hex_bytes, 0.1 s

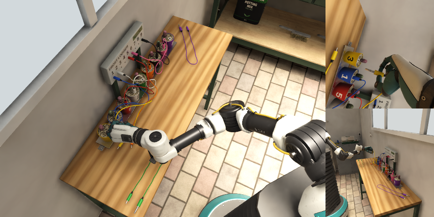R -187 893 455, -35 42 84, -93 -7 -36, 2, tips 18 35 106, 20 57 108, 6 46 62, -10 43 55, -22 42 50. Base. Camera 1064, -1 86 51, 100 1 0

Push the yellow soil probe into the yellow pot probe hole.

7F18728AA7D87847B2FFF8008008007FE805812800800800800800800800800800800800800
